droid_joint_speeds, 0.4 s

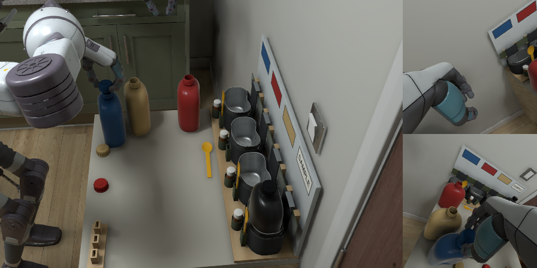R joints 137 27 -99 142 -112 96 -59, 488 20 234, 0 0 -100, 99 -12 0, 34, tips 21 30 153, 34 85 155, 9 83 154. L joints 120 85 -81 131 59 -71 57, 629 387 284, 15 2 -99, -98 -11 -15, 23, tips 21 -36 153, 29 -80 155, 5 -80 155. Torso joints 415. Base. Camera 817 -1060 1102, -2 71 -70, 100 4 1

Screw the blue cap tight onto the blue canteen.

[-0.06, -0.01, -0.05, 0.00, -0.08, -0.02, 0.03, 0.84, 0.000, 0.000, 0.000, 0.000, 0.000, 0.000, 0.000, 0.000, 0.000, 0.00, 0.00, 0.00, 0.00, 0.00, 0.00, 0.00, 0.80, 0.000, 0.000, 0.000, 0.000, 0.000, 0.000, 0.000, 0.000, 0.000, 0.000, 0.000, 0.000, 0.000]
